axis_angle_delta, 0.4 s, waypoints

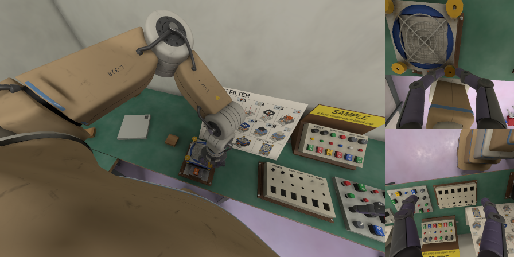R 271 -365 311, 0 0 -100, 0 100 0, 126, tips 0 -74 146, 0 74 147. L 283 56 101, 0 0 -100, 27 -96 0, 18, tips 0 18 145, 0 -17 146. Base. Head 28 55. Camera 80 31 646, 50 27 -82, 47 -88 0

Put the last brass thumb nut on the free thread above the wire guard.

right position: 0.0 0.0 0.1; rotation: -0.66 -0.73 0.15 0.1; index: 0.0 0.0 0.0
left position: 0.0 0.0 -0.1; rotation: 0.00 0.00 -1.00 55.4; gripper: 0.3; thumb: 0.0 -1.4 -0.5; index: 0.0 2.1 -0.9
base: 0.0 0.0 0.0
